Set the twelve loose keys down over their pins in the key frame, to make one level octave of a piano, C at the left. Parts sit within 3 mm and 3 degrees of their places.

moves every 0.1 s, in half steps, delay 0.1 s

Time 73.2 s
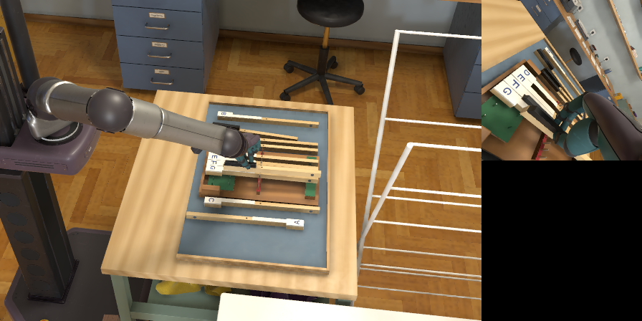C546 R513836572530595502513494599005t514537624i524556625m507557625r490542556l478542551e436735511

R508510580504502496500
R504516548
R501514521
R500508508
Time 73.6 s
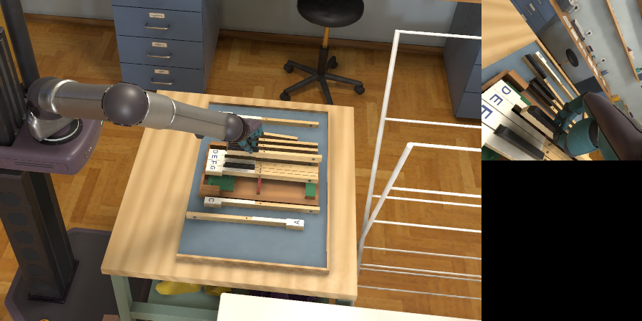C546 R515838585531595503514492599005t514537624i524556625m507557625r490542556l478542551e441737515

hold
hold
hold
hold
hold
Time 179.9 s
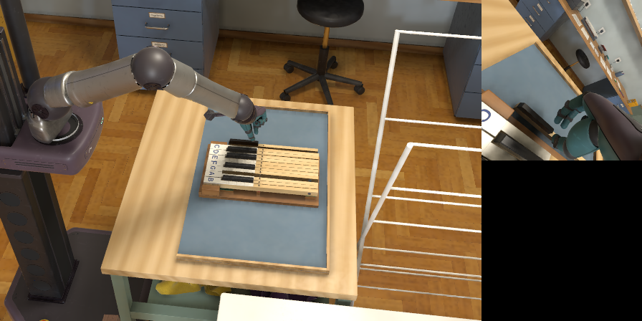C546 R517847607524597497510501600015t514532624i524562625m506562625r490541565l479539559e455735545

hold
R499500499
hold
hold
hold
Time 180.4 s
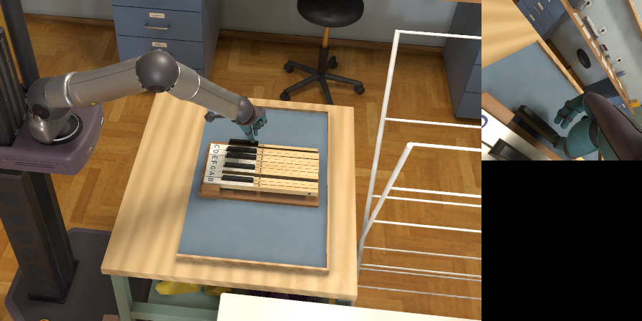C546 R518849608524597497510501600015t514532624i524562625m506562625r490541565l479539559e455736545

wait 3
R500508497t501498500i500501500m500502500
R502520496
R502532496m500501500
R500534497
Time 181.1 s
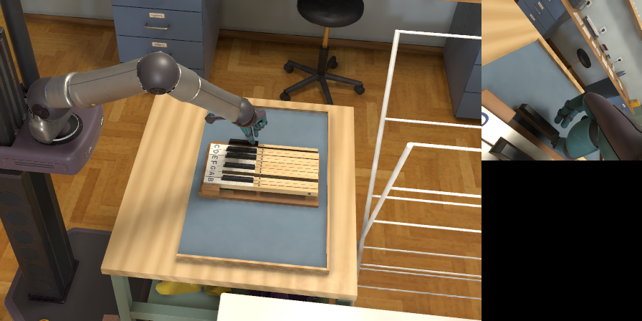C546 R518852608524597497510500600018t515530624i524563625m506564625r490541565l479539559e456738544

R499524499
R499510499501502499500
R499502499
hold
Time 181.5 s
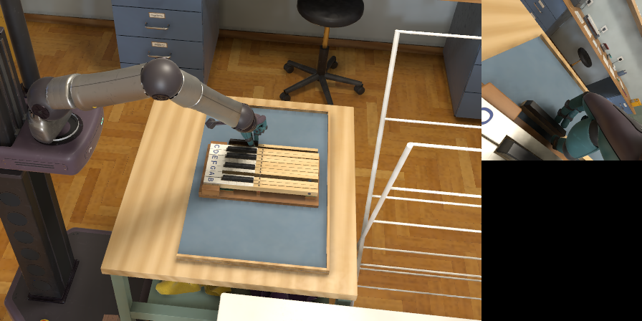C546 R518855608524597497511500599018t515530624i524563625m506563625r490541565l479539559e457741543

hold
R499498501t500505500i500496500m500495500
hold
R499498501t500505500i500496500m500495500
Rt500505500i500496500m500495500
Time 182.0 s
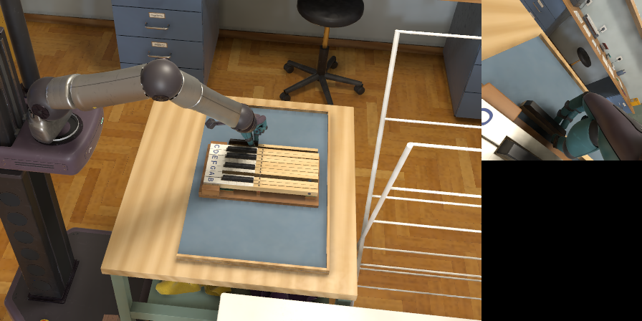C546 R518855608524597498511500599011t515534624i524560625m506559625r490541565l479539559e457741543

Rt500505500i500496500m500495500
Rt500501499i499500500m500499499
Rt501510496i499497498m499496497r500500499
R499498499t502519492i498492497m499492495r500500497l501500497
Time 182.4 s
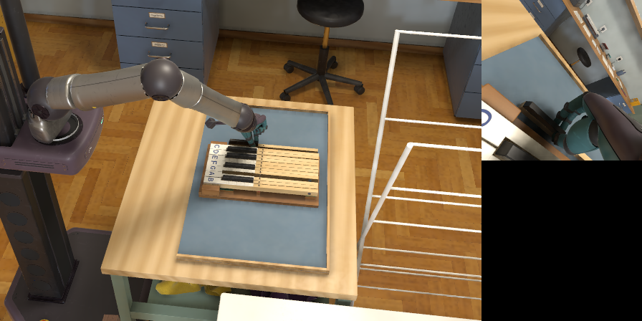C546 R518855608524597498511500599008t515534625i524558626m507558626r490541565l479539559e457741543

R497484500t502525490i498489496m499488494
R497468500t502523491r500500497
R497448500500500497500r500500497l501501498
R496434498500500494500l501501498
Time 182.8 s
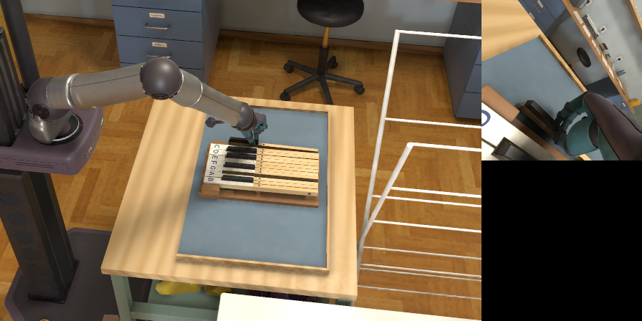C546 R518852608524597498511500599005t515537624i523558625m506557625r490541562l479539556e456738544

R496424498499500493500r500500497l500500498
R497422500l500500498
R497434500499500496500r500501497l500500498
R499448499
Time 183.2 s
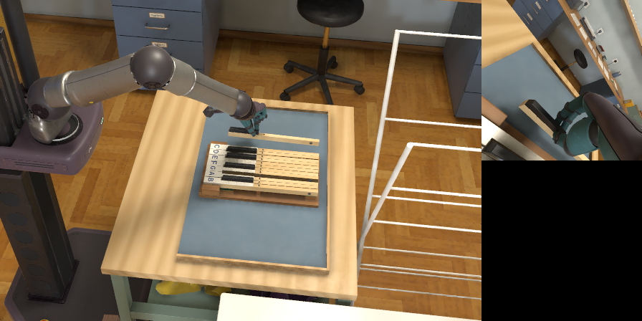C546 R518840608527596497511500599005t515537624i523558625m506557625r490541559l479540554e451729544

R499468499500498497500t502521491r500501498l500501498
R499484499
hold
Rr500501499l500501499
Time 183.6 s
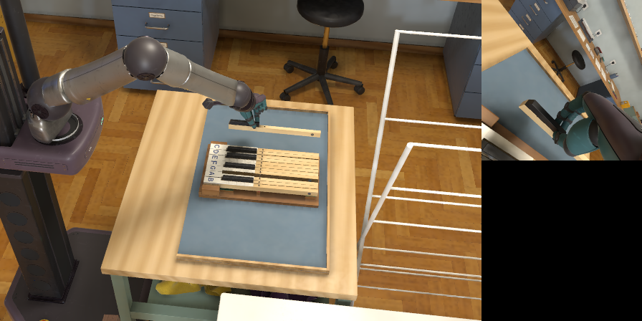C546 R518834608529596497510500600005t515537624i523558625m506557625r490542557l478541551e449726544

hold
R497498497
R496500487
R494500473
R492502450501500499500
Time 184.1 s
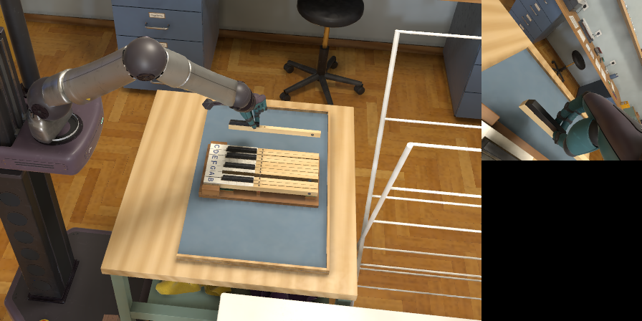C546 R518835607529596497510500600005t515537624i523558625m506557625r490542556l478542551e449726543

R490502430e484502453
R487504406503500497500e476504438
R485504392e469506428
R485506380e465510421
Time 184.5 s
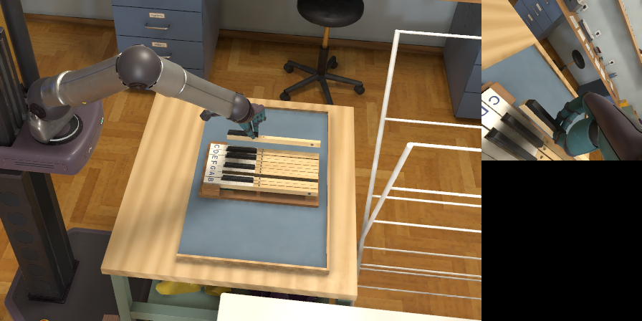C546 R516836592530595498510499599005t515537624i523558625m506557625r490542556l478542551e445727533

R485506380500500497500e464512425
R485506392e466512433
R486508407500498497500e471512445
R490512436e483516461
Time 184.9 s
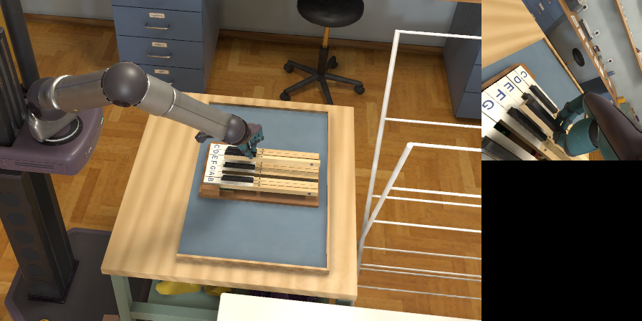C546 R514837573531595499510498600005t515537624i523558625m506557625r490542556l478542551e438728520

R495518462501500499500e495518477
R498514483
R497508494
hold
